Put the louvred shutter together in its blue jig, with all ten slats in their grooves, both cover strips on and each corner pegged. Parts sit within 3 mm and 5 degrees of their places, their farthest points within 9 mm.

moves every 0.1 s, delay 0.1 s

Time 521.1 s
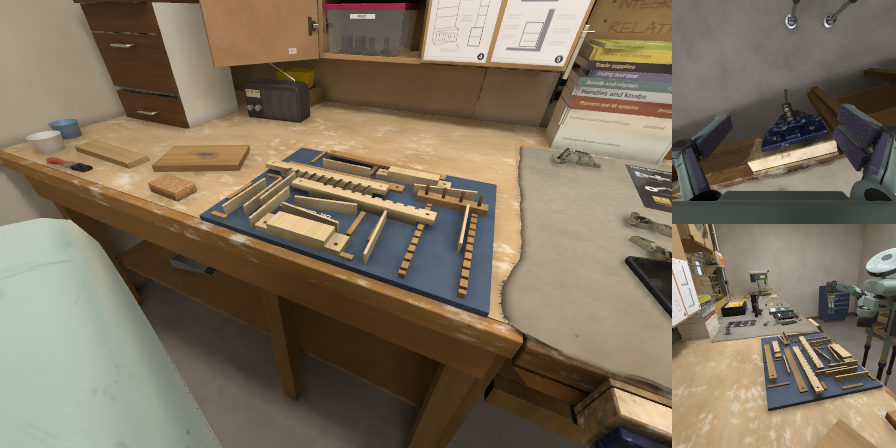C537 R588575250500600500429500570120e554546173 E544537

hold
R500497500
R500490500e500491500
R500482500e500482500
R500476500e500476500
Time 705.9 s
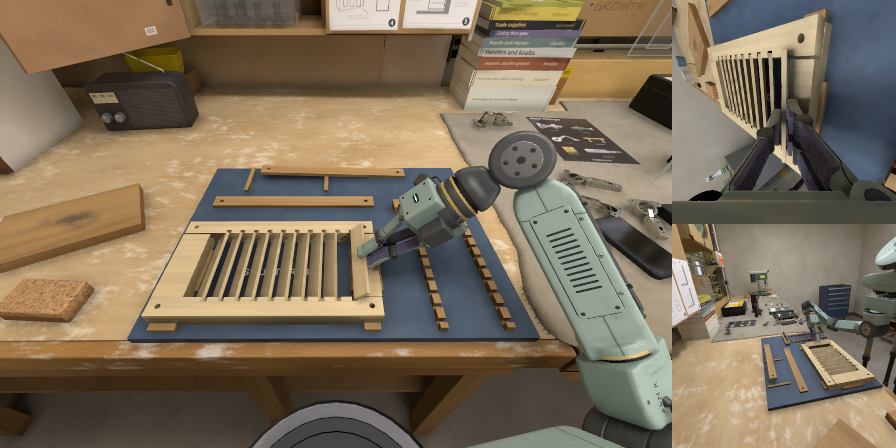C545 R511592331429571500571571500005e584601263 E500544

R498503500
hold
R499501500
hold
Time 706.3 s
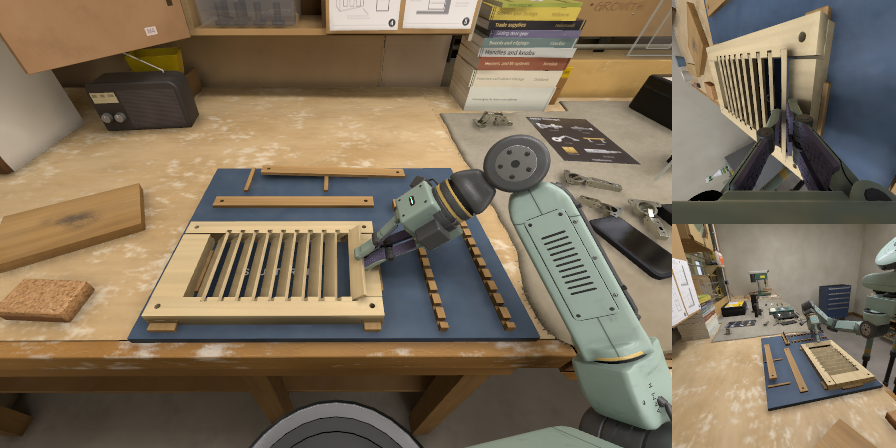C545 R510592331429571500571571500005e584602264 E500544

hold
R500501500500500500510
R500501500500500500504
hold
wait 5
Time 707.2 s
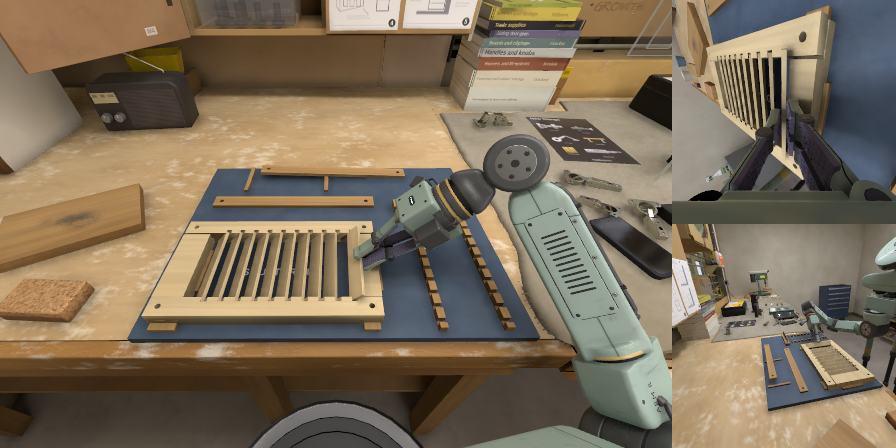C545 R510592331429571500571571500009e584602264 E500544

hold
R505495500e502495498
R508489501e503489499
R502484506500504497500
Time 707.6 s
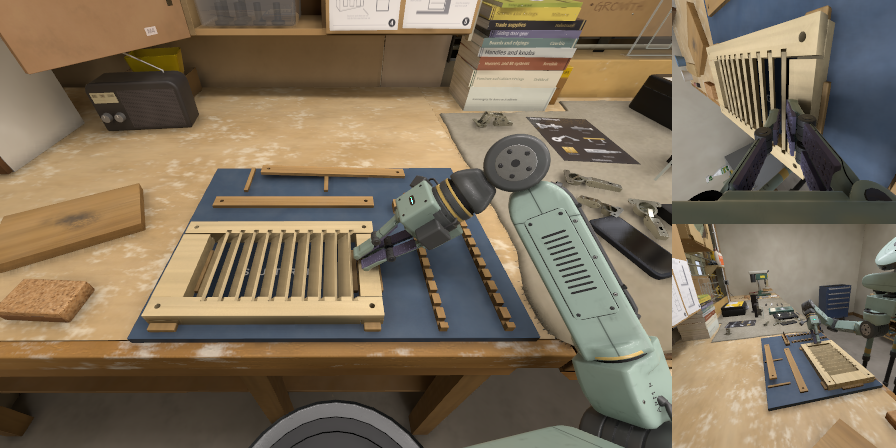C545 R511592331429571500571571500010e584601264 E500544

R491485511500508493500
R482490515500513489500
R478496518499515488500e502463514
R477499519498516488500e500460516
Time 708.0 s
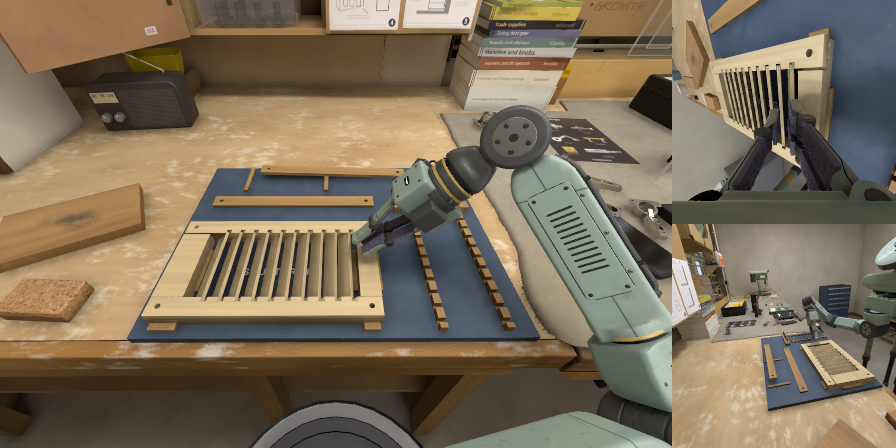C545 R508586335436577507576564492010e585591267 E500544

R477500519497515488500e497456519
R477501519497516488500e493454522
R477501519496516488500e489453525
R477501519496516489500e484454528
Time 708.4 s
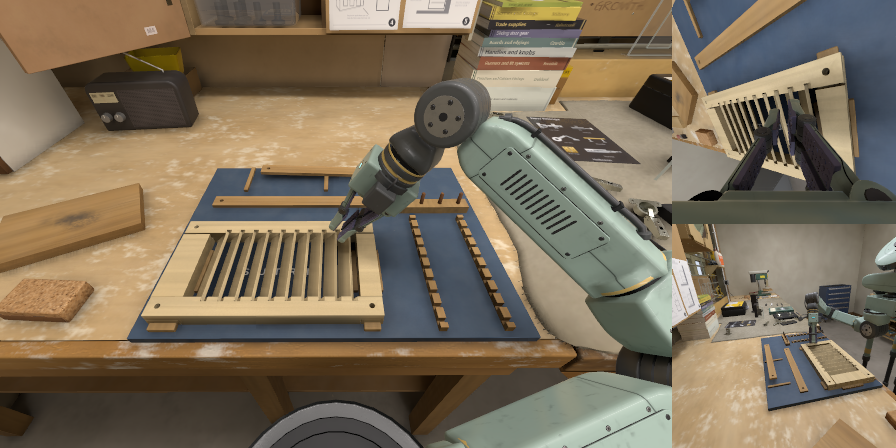C545 R499586342453587515583549472010e584573275 E500544

R478500519495515489500e479455530
R478500519494516489500e475456531
R477500518494516490500e471461533
R477500518493516490500e468475540
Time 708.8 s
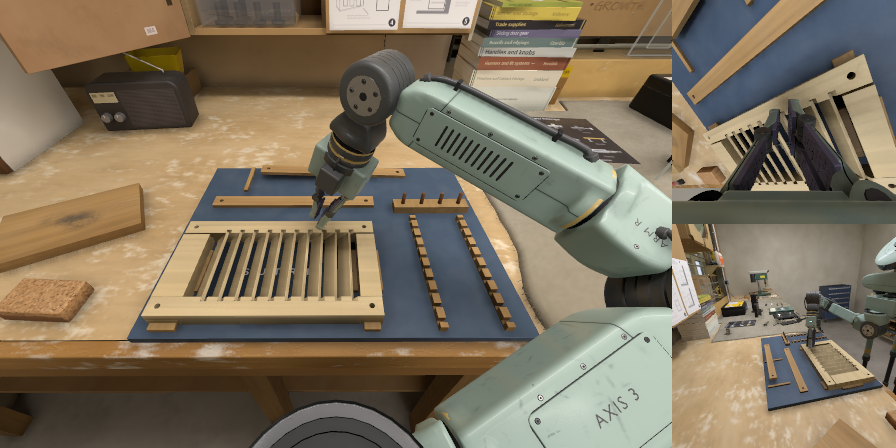C545 R490586350472595517581532451010e576554287 E500544

R477500518493515490500e465484543
R477501519492515491500e463493544
R477503518491516491500e461494541
R478512517491515492500
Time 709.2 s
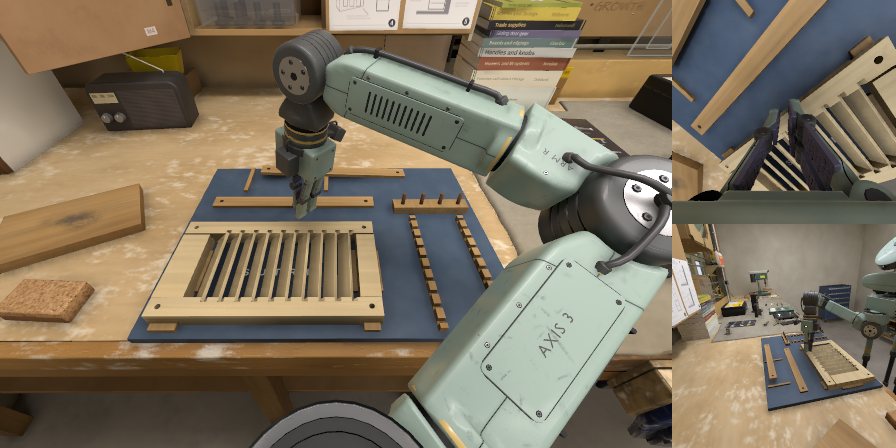C545 R480587358489599511571515431010e561546304 E500544

R480520515492513493500
R487523510495508496500
R495520504498504498500
R500513500
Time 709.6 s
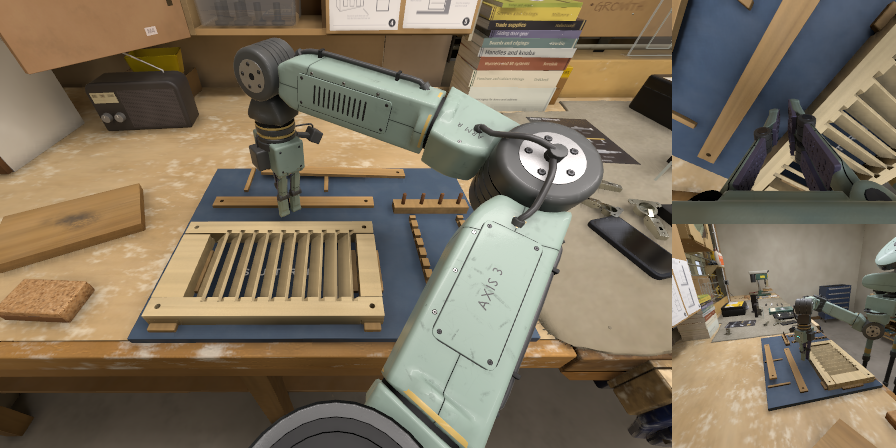C545 R472593364500600500558500419010e548546316 E500544

R500504500501500500500
hold
hold
R500500499
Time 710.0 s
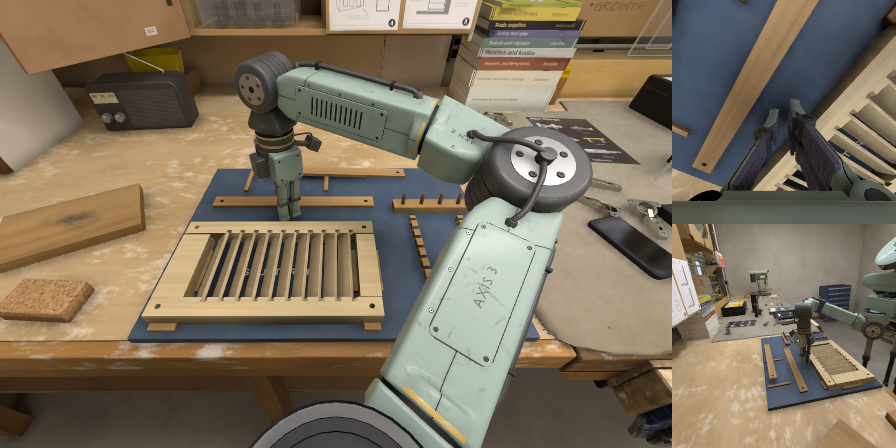C545 R472597364500600500557500418010e548547317 E500544

R500500497
R500500496e502497497
R500500495e502497497
R500500496e501498498
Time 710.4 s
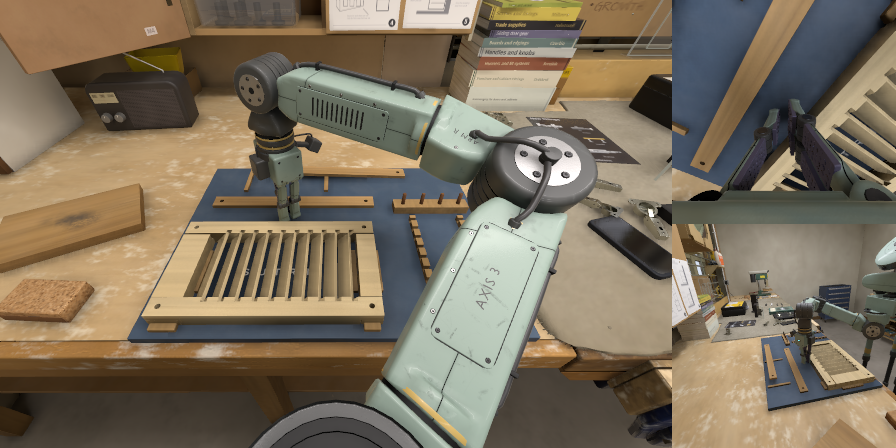C545 R472597363500600500557500418010e549547317 E500544

R500500497
R500500498
hold
hold
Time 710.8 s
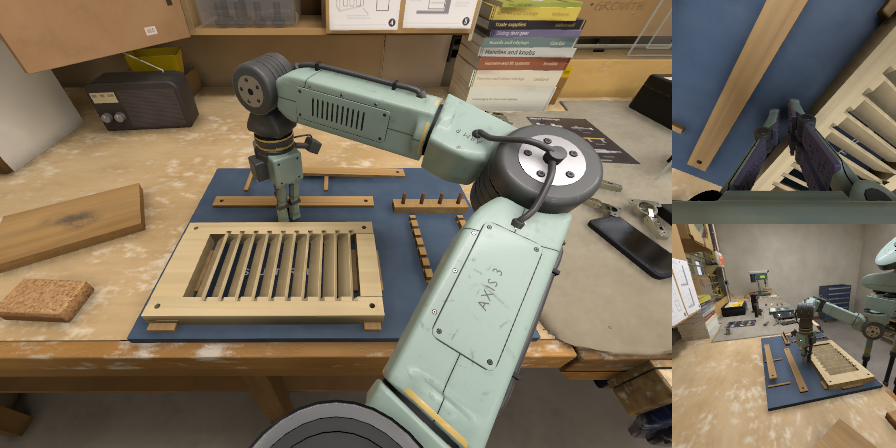C545 R472596362500600500557500418010e549546316 E500544

hold
R500493502
R502487504500501500500
R509485509500507500500
R518488513500513500530
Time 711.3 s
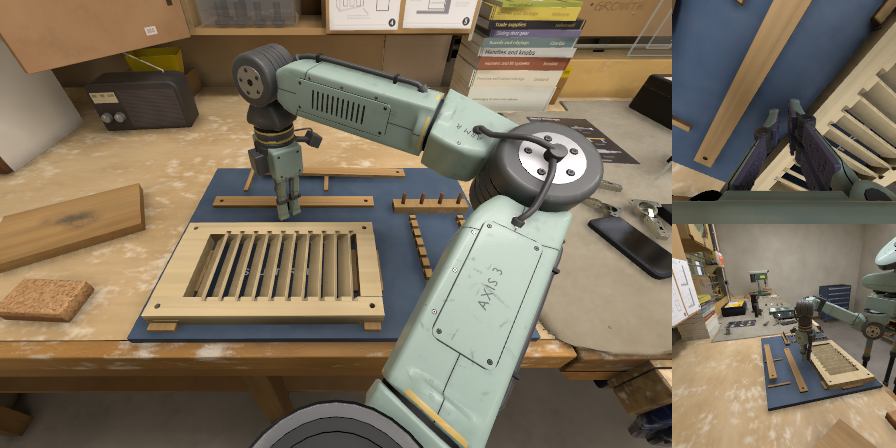C545 R473593363500600500556500417010e549545316 E500544

R525492516500518500500e507493491
R526496516500519500500e507494491
R526499516500519500500e507496492
R526499517500519500500e506498493
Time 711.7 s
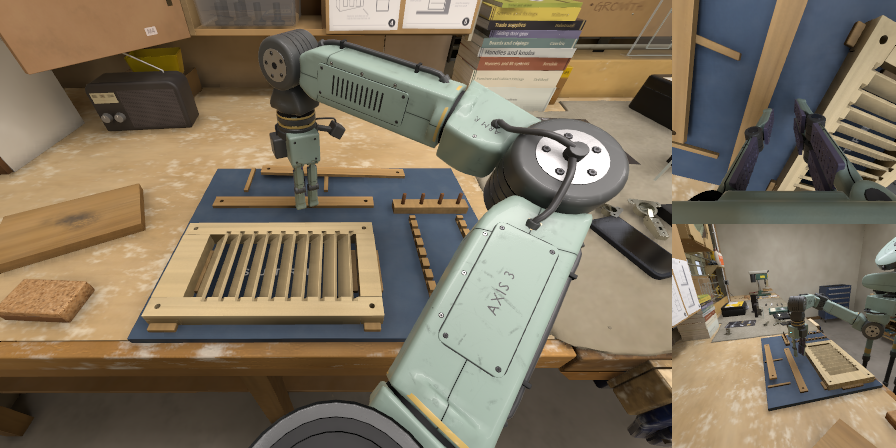C545 R482590369500600500534500406030e551543313 E500544

R526500517500519500500e505497494
R525500515500518499500
R522500513500516499500
R517500510501512500500
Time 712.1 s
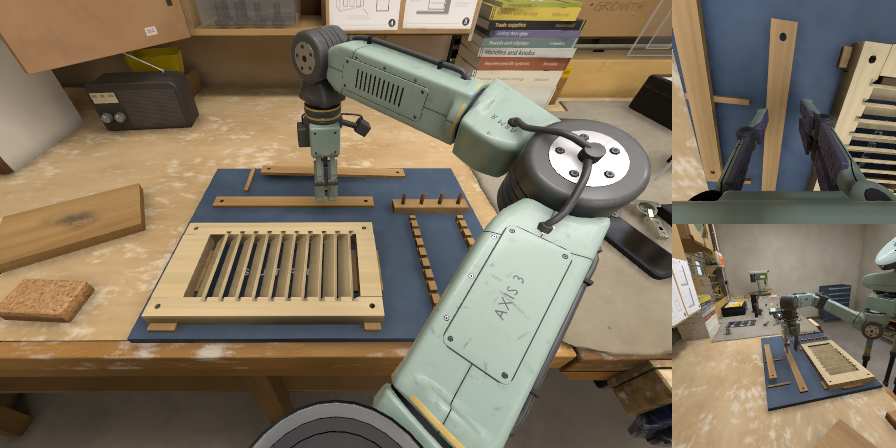C545 R493590376500600499508499400040e553542311 E500544

R509500506501507500500
hold
hold
R500500500
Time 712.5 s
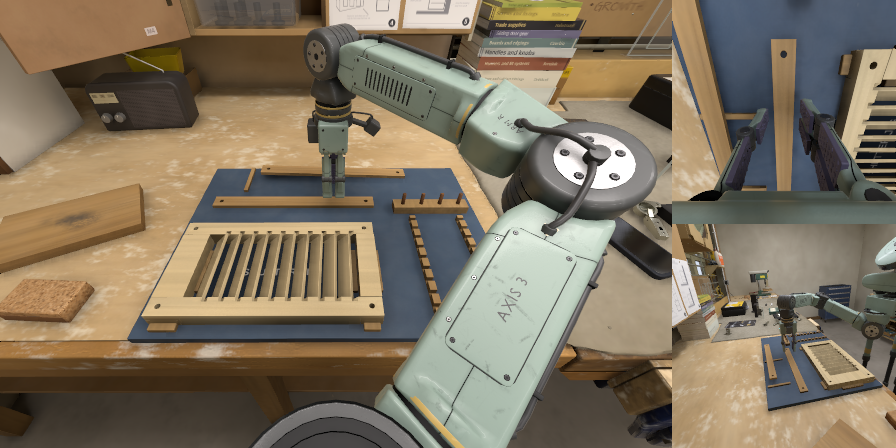C545 R496590378500600500499500400040e554542310 E500544

hold
R500503500
R499507500
R499512500
R500513500
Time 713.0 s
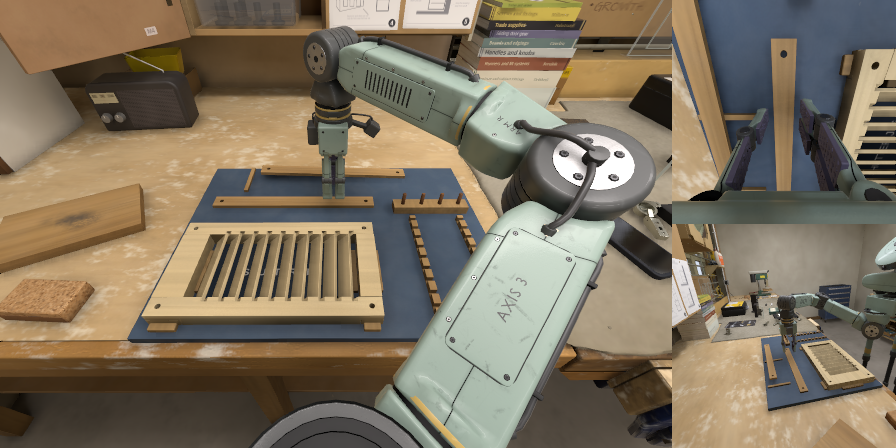C545 R496591378500600500500500400040e554543310 E500544

R500513501e502504500
R500514500e502503500
R500513500
R500511500
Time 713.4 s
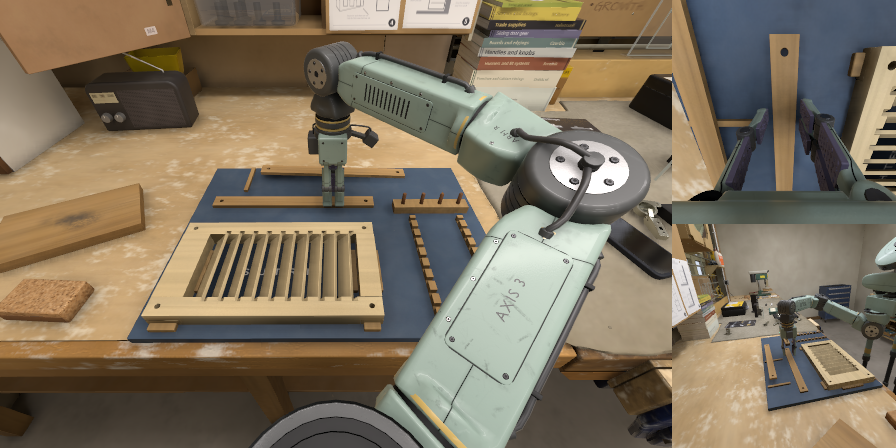C545 R496597378500600500500500400040e555545310 E500544

R501508500
hold
hold
R500501500500500500478
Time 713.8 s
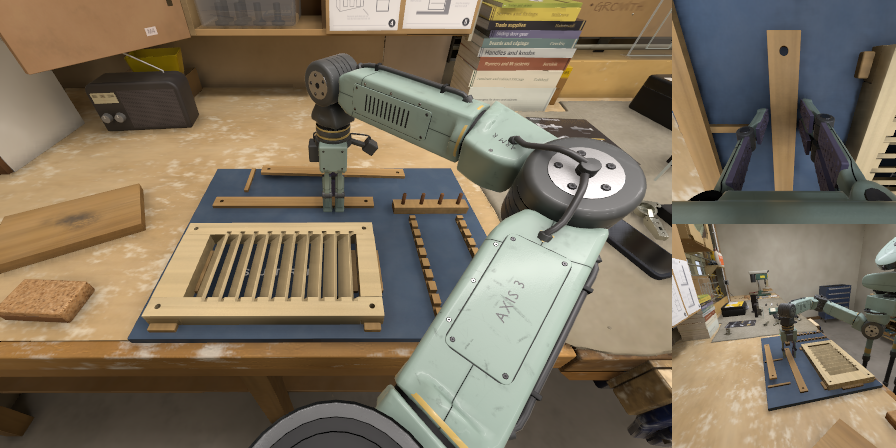C545 R496600378500600500500500400040e556547311 E500544

hold
hold
hold
hold
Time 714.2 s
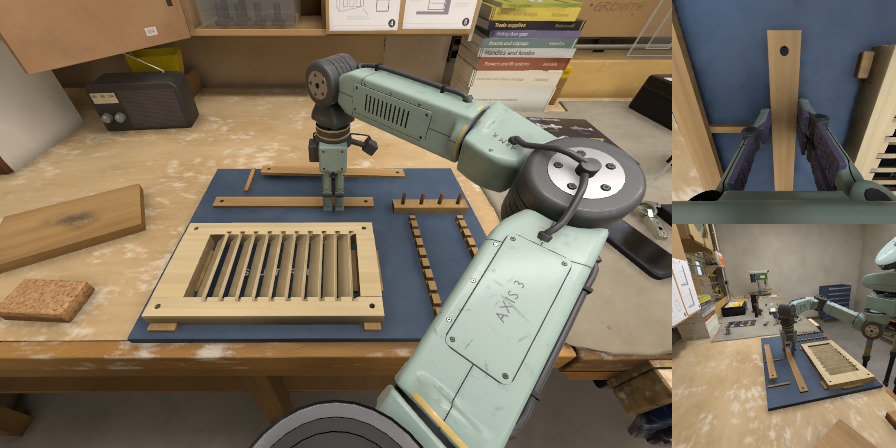C545 R496600378500600500500500400032e556547311 E500544

hold
hold
hold
R500495500
R500489498
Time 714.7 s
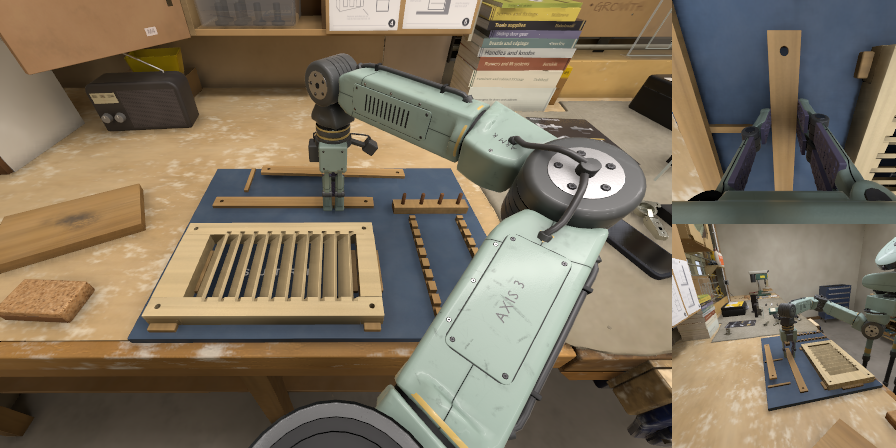C545 R496600378500600500500500400031e556547311 E500544

R499480489
R497476478e506494490
R495482466499499500500e512501488
R495492459e516503484
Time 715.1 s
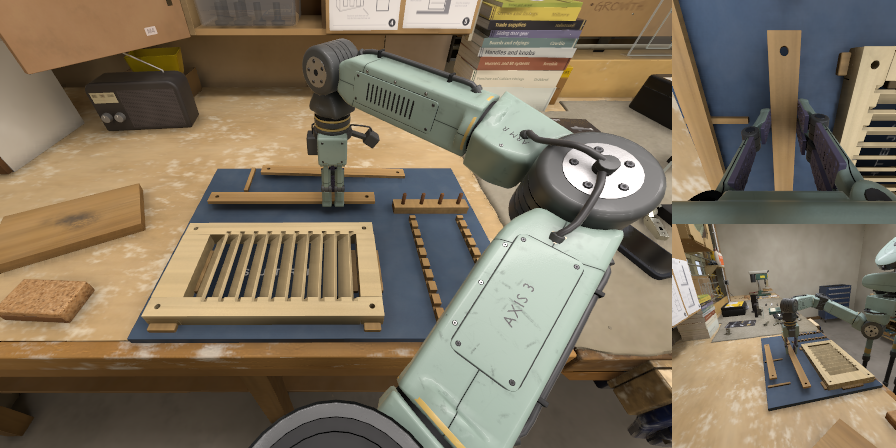C545 R496593373500600501500501400031e557544308 E500544

R495498457e517500481
R495500459e515498481
R496500469e510498486
R497501480499500501500e506499491
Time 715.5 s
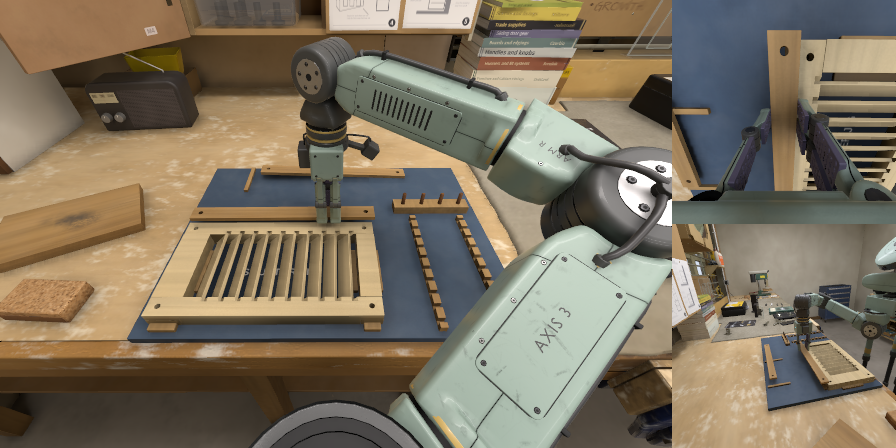C545 R494591357500600500500500400031e563544301 E500544

R499500490
hold
hold
hold
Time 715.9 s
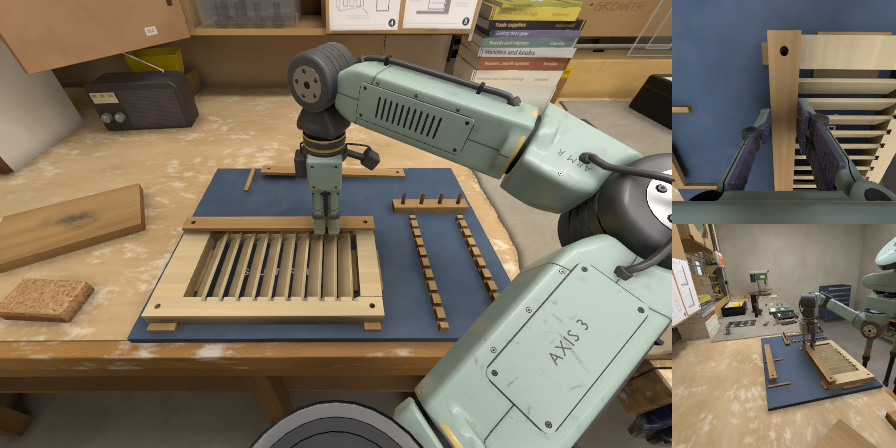C545 R493591351500600500500500400031e565544298 E500544

R499503500
R499505500
R499506500
R500504500
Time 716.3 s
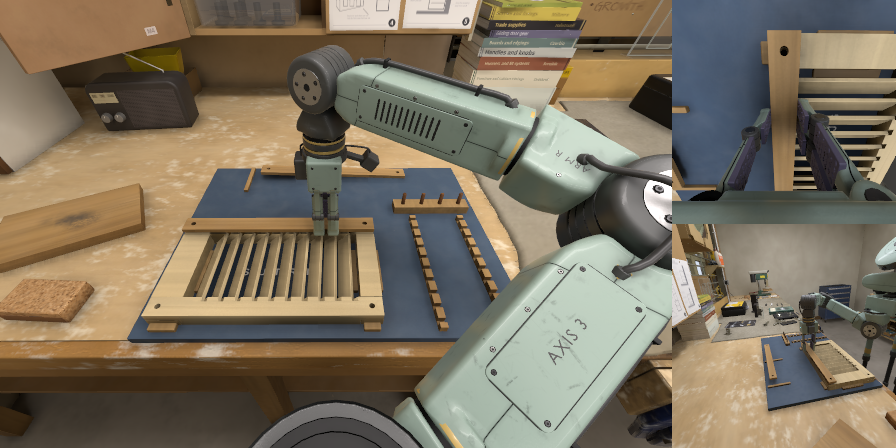C545 R493592351500600500500500400031e565544299 E500544

hold
hold
R500501500500500500510
R500501500500500500509
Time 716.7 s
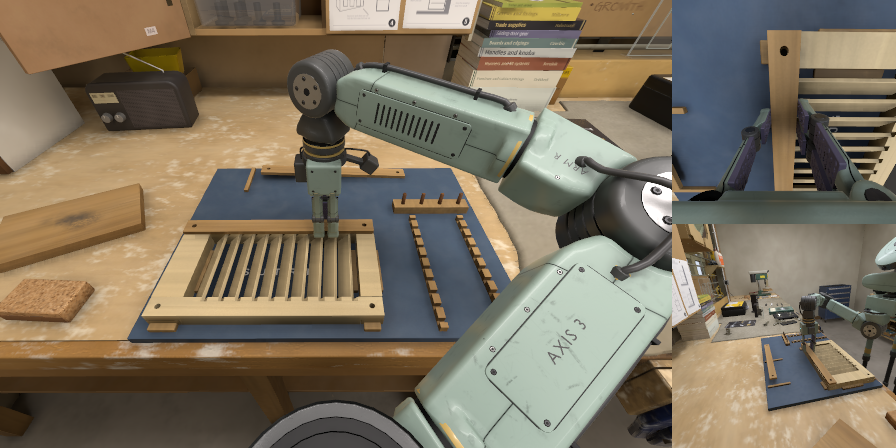C545 R493593351500600500500500400031e565545299 E500544

hold
hold
hold
hold
R500492502
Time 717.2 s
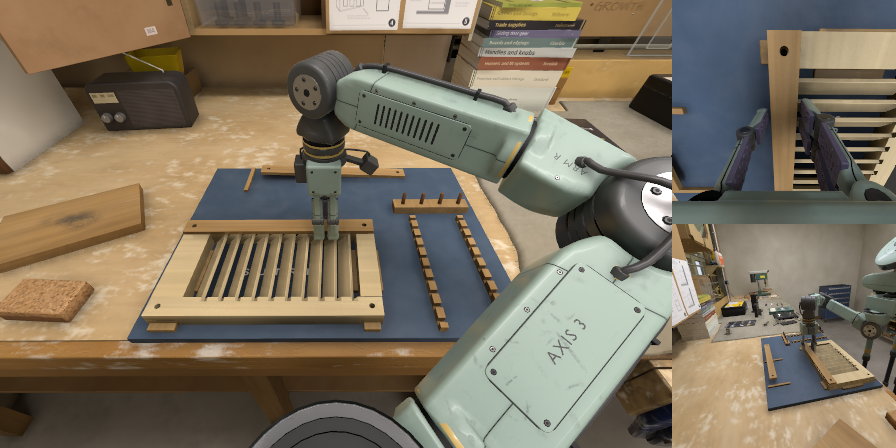C545 R493593351500600500501500400040e565545299 E500544

R503484507
R510481521
R517485536e492498509
R522493547500500501500e491502513
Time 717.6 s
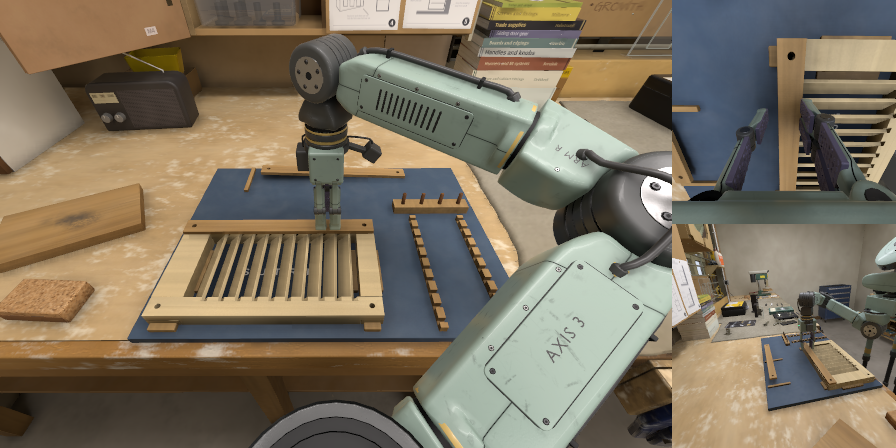C545 R494588355500600500501500400040e564544300 E500544

R525498552e490505516
R525500552501500501500e488508519
R524500552501499501500e485507520
R524501552e482508522
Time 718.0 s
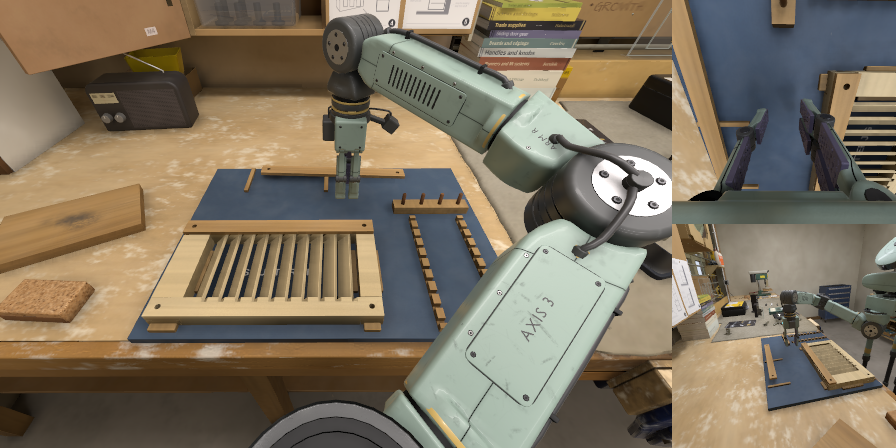C545 R504586375498600499501499400040e560546306 E500544

R525501552501500501500e479507523
R525503552e475507524
R523505549502500500500e473507525
R516509535e480508518
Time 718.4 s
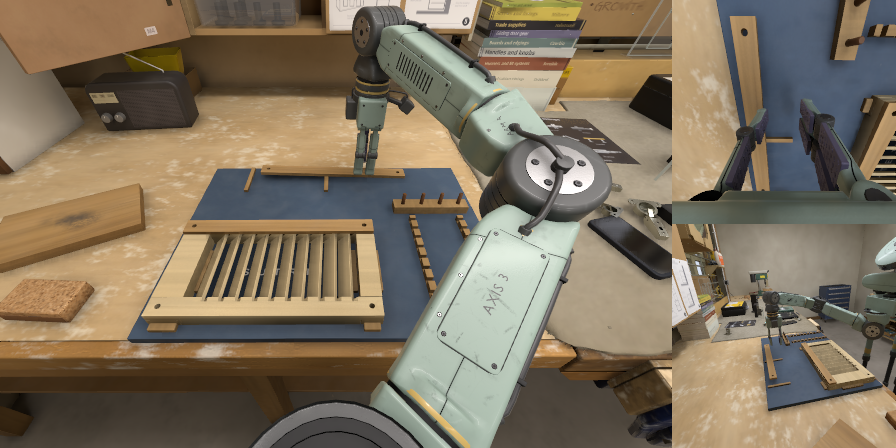C545 R514586396496600499501499400040e551549316 E500544

R510512520e490507510
R504510508
R501504503501500500500
hold
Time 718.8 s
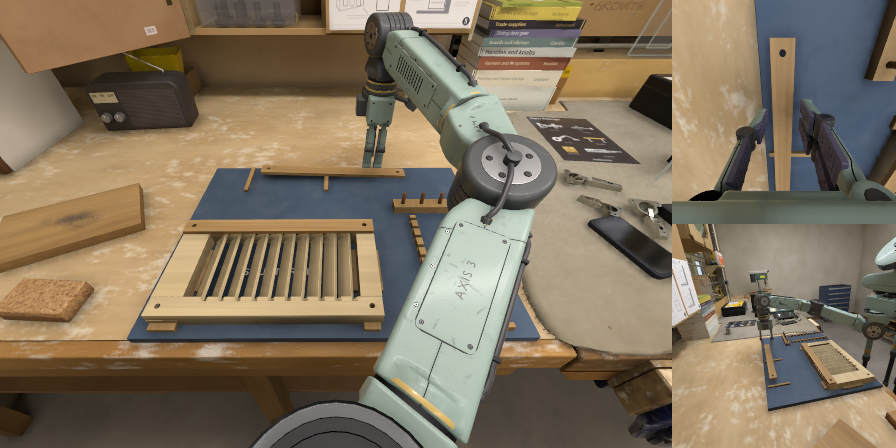C545 R519590406496600500501500400040e545551322 E500544

hold
R500505500
R500511500
R500515500
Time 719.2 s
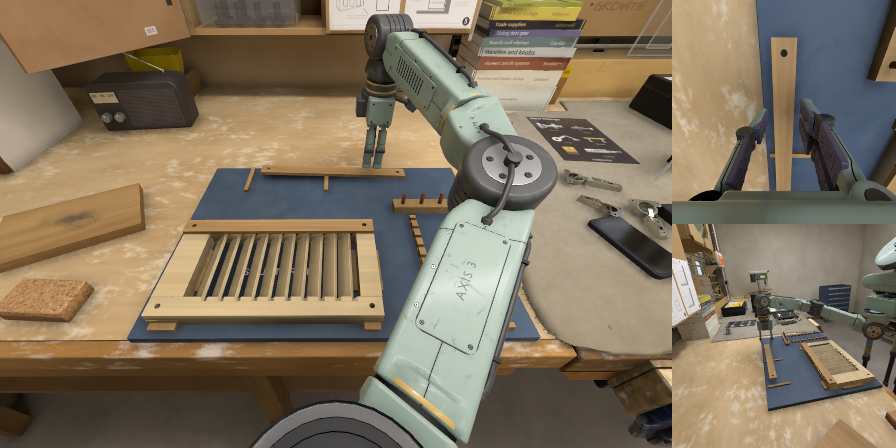C545 R519591406496600501501501400040e545552322 E500544

R499516501
R499515501
R499513500
R500508499
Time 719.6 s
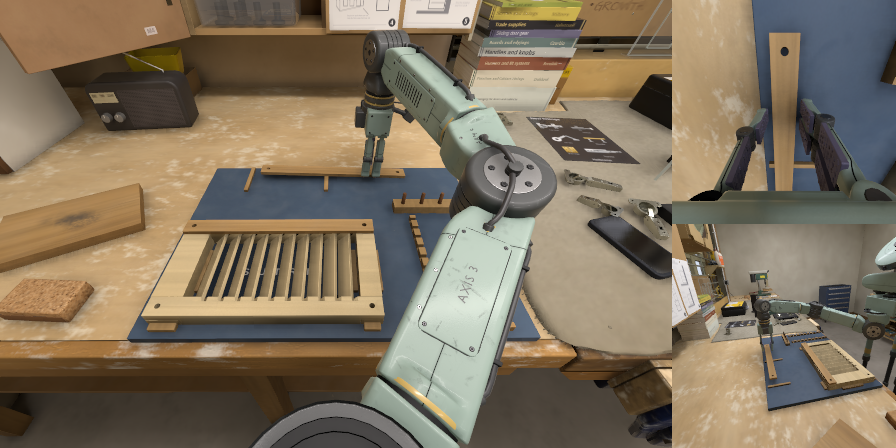C545 R518597406496600501501501400040e547555322 E500544

hold
hold
R500500500500500500478
hold
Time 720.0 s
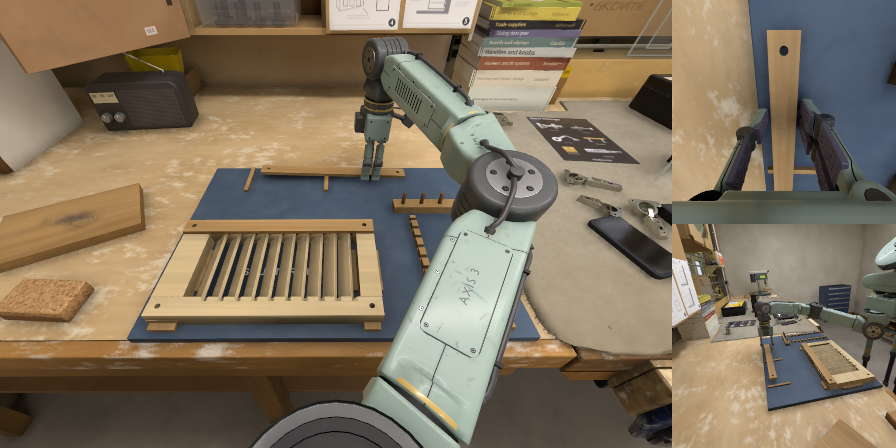C545 R518599406496600501501501400040e548556321 E500544

hold
hold
hold
hold
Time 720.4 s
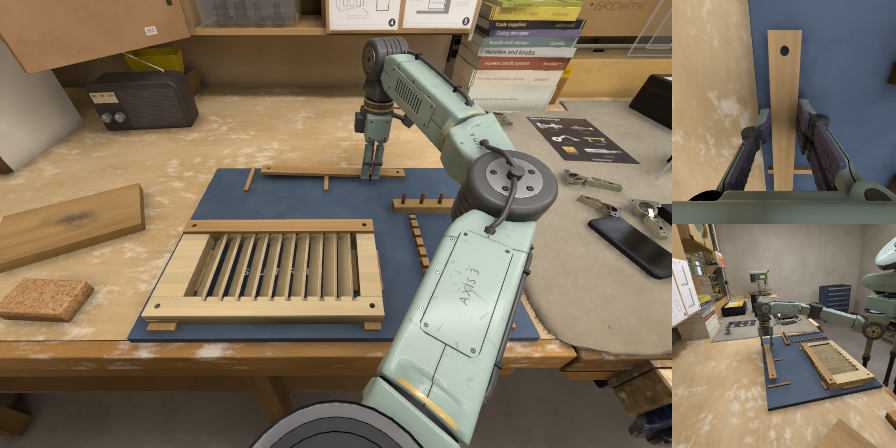C545 R518599406496600501501501400032e548556321 E500544

hold
hold
R500492500
R499482498e497489498
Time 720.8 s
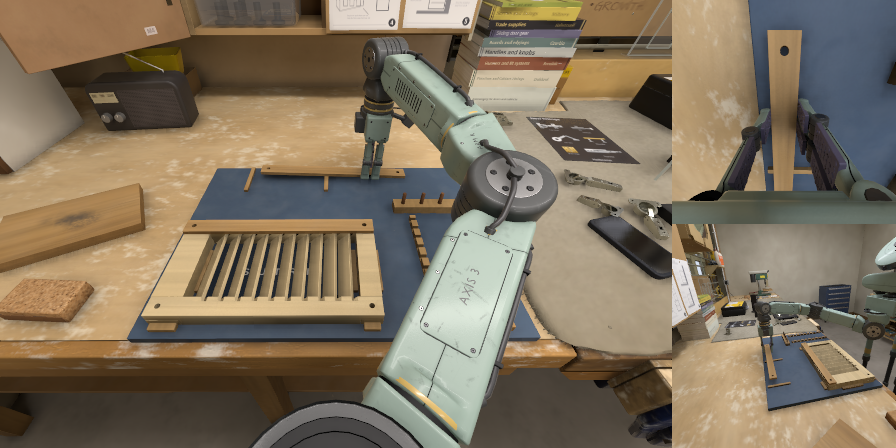C545 R518599406496600501501501400031e548556321 E500544

R496471487e503482492
R493466473e512480484
R490474460e522484476
R487485451499500500500e527488471
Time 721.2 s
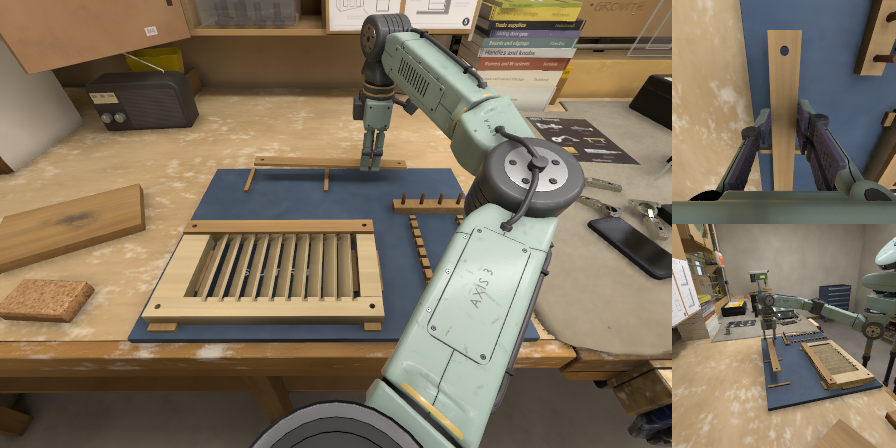C545 R516588399497600501501501400031e549550318 E500544

R486495447e528493470
R485498446499500500500e525495472
R485500445e523496471
R485500445499500500500e520495472
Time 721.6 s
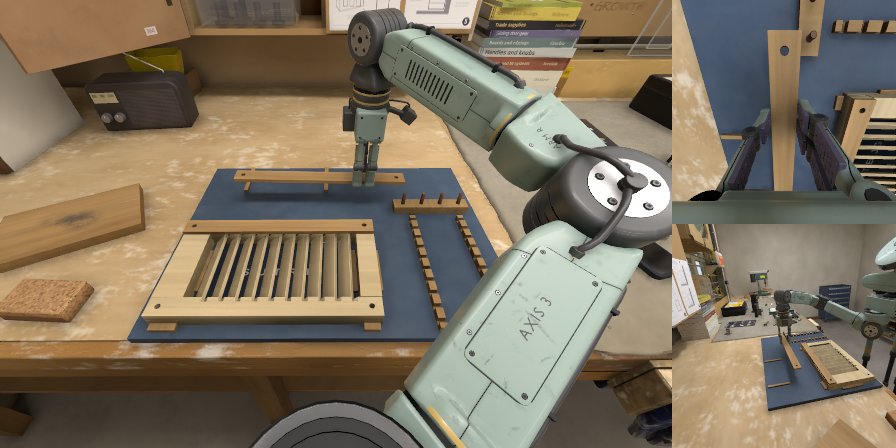C545 R511585377498600502501502400031e560546306 E500544

R486500445498500500500e517495473
R486499445e515496475
R485500444e514497475
R485500444499501500500e512495475
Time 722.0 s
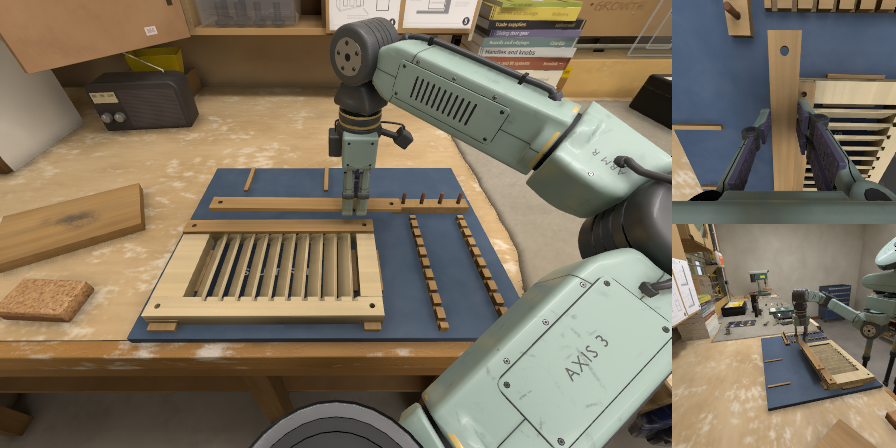C545 R505585355499600501501501400031e568544294 E500544

R485500445e510495476
R485500445499500500500e508494477
R485500446e507495479
R485501445498500500500e505495481
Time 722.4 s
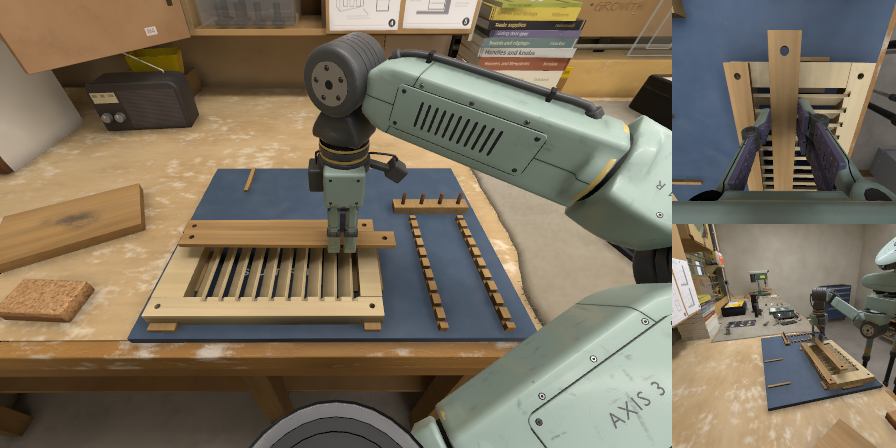C545 R499586333500600501500501400031e573542284 E500544

R486504447e505498483
R488509452499500500500e504500486
R491513466499500500500e504501491
R495515482e502503497
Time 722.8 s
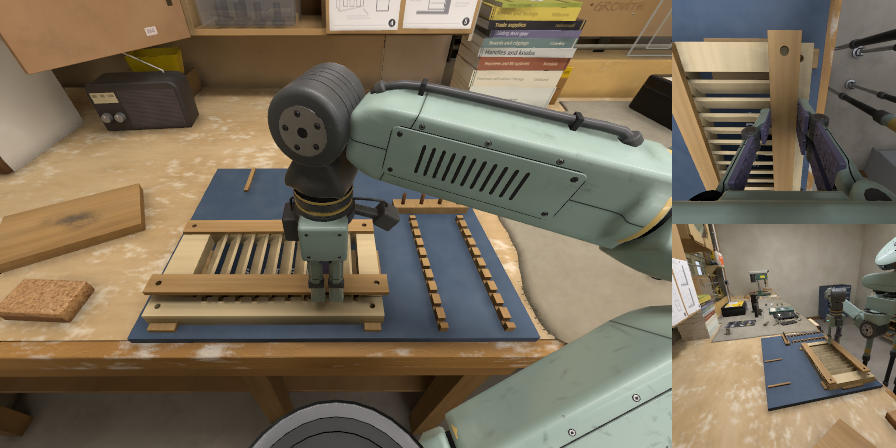C545 R494588312501600501500501400031e575540276 E500544

R498510494
R499504498
hold
hold
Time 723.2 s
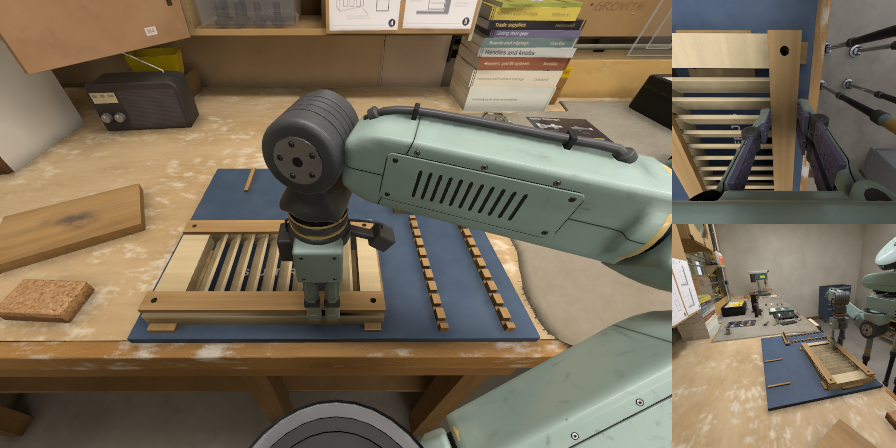C545 R493591309500600500500500400031e575541275 E500544

R500502501
R500505501
R500505500
R500504500
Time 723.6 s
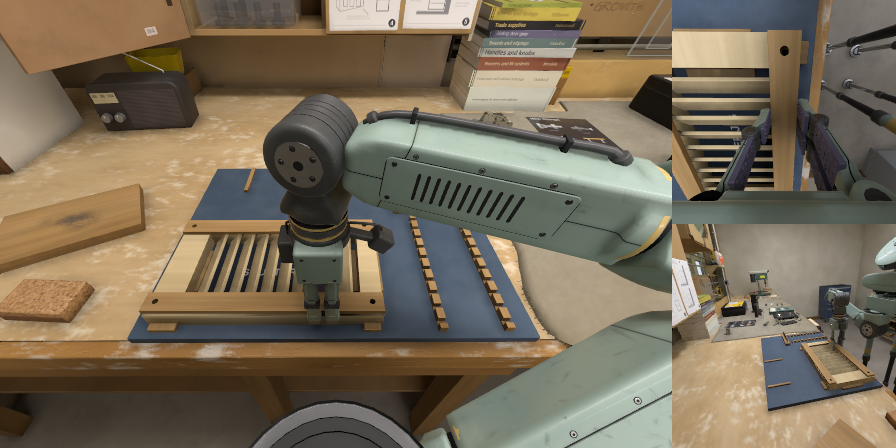C545 R493593309500600500500500400031e576541275 E500544

hold
hold
R500501500500500500510
R500501500500500500509
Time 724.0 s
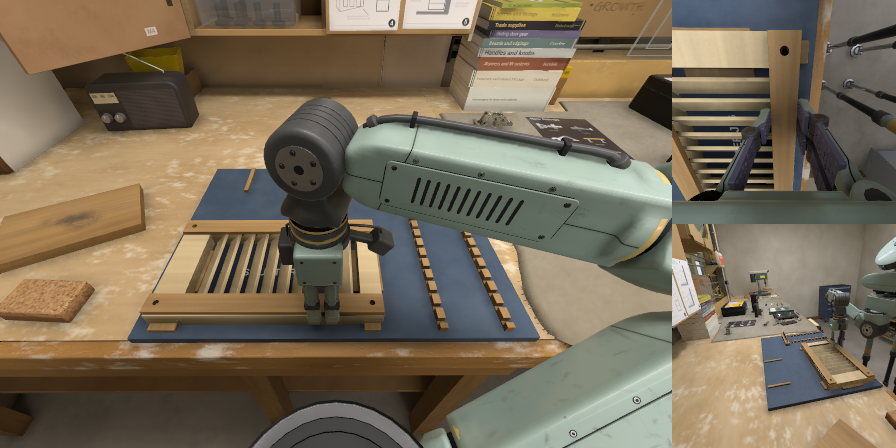C545 R493593309500600500500500400031e576542276 E500544

hold
hold
hold
hold
R500491501
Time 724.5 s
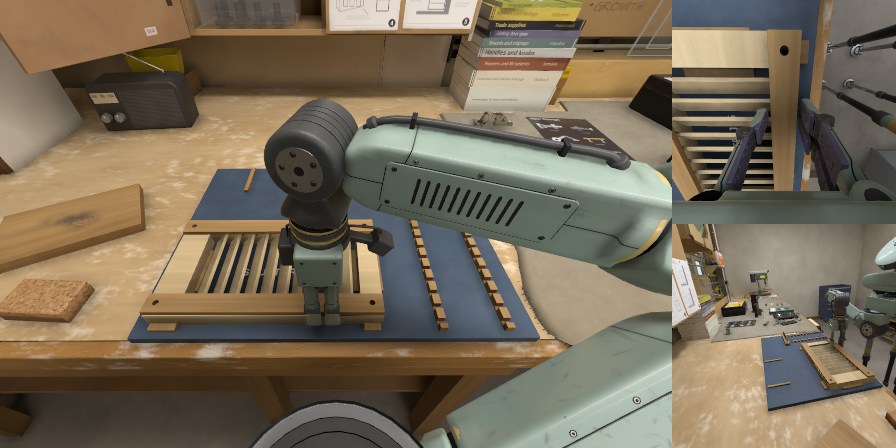C545 R493593309500600500500500400040e576542275 E500544

R502484504500500500476
R511483518e499498499
R521489534e501504501
R529494546e503509504
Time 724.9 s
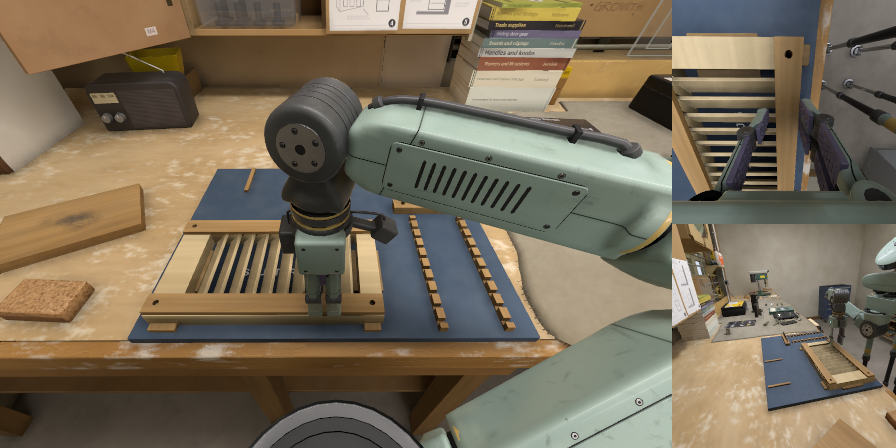C545 R494589312500600500500500400037e576541275 E500544

R530499548e502511508
R531500550e501510510
R531501550e499509512
R531500550e498508514
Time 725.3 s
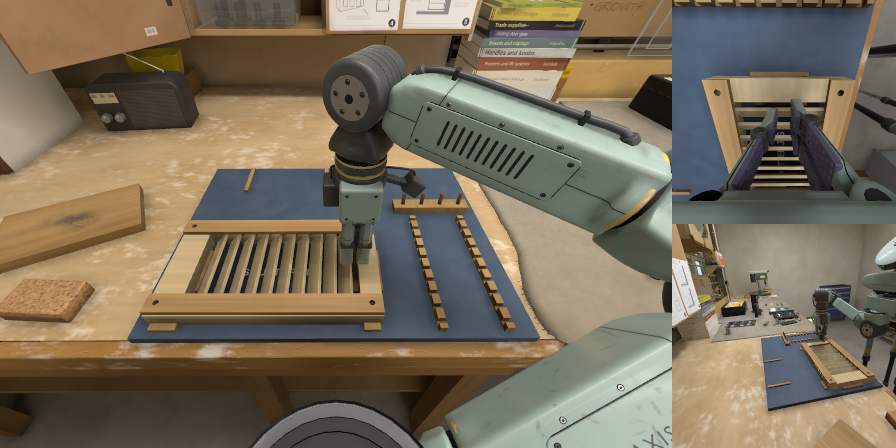C545 R506587331500600499500499400016e576545278 E500544

R532500551e496507516
R531500551e495506518
R530501550e493505520
R529501548e492504520
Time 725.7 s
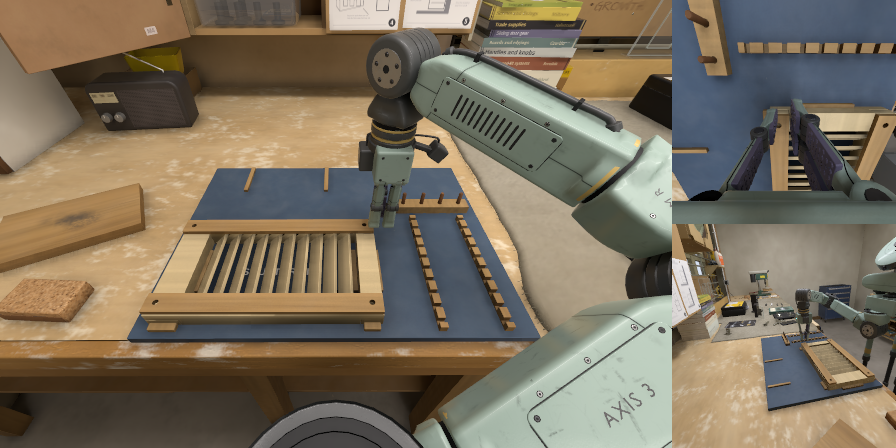C545 R519587352500600499500499400016e575548285 E500544

R529501546e490504521
R523500537e491503518
R515500525e493501513
R507500513
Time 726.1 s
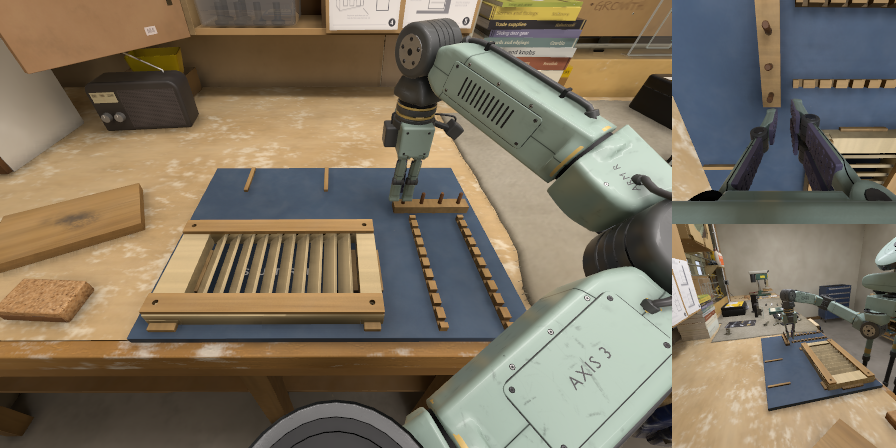C545 R530587369499600499500499400016e571550293 E500544

hold
hold
hold
R499503500
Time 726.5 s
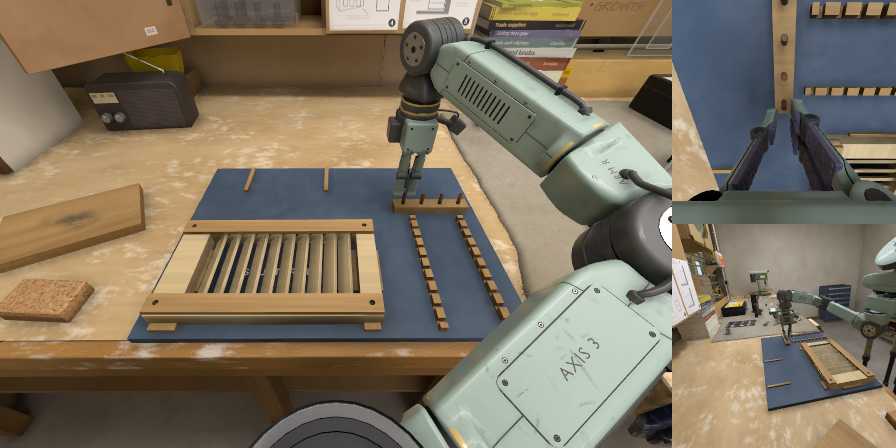C545 R532587373500600500500500400016e570550295 E500544

R499508500
R500510500
R500509500
R500506500
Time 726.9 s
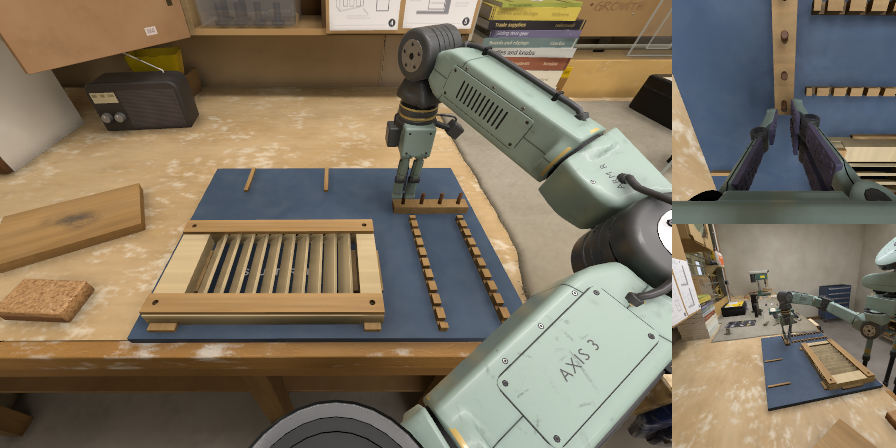C545 R532590373500600500500500400016e571552295 E500544

hold
hold
R500500500500500500484
hold
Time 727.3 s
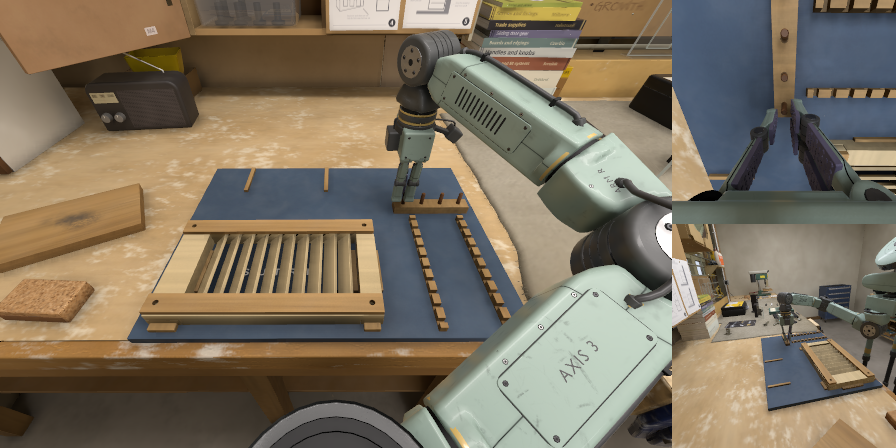C545 R532591373500600500500500400016e571552295 E500544

hold
hold
hold
hold
